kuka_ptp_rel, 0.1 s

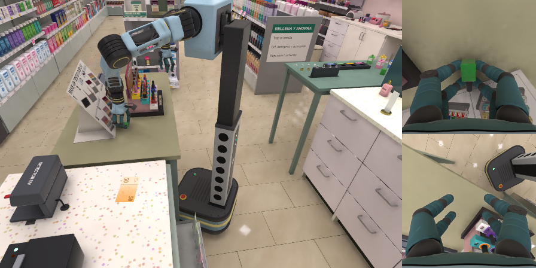R joints 95 57 -126 114 78 -60 -90, 402 -244 1035, 1 0 -100, -86 51 -1, 52, tips 18 -34 131, 19 34 131, -19 34 131, -19 -34 131. L joints 74 57 -122 97 70 -47 -29, 390 302 917, 0 0 -100, -16 99 0, 18, tips 18 16 131, 19 -19 131, -19 -12 131, -19 13 130. Torso joints 927. Base. Camera -334 1146 1610, 26 -77 -58, -94 -34 3

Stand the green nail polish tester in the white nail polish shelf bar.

R: GRIP(52.3)
L: PTP_REL {A1 0.49, A2 1.27, A3 -0.11, A4 2.24, A5 -1.11, A6 -0.73, A7 1.34}
L: GRIP(3.6)
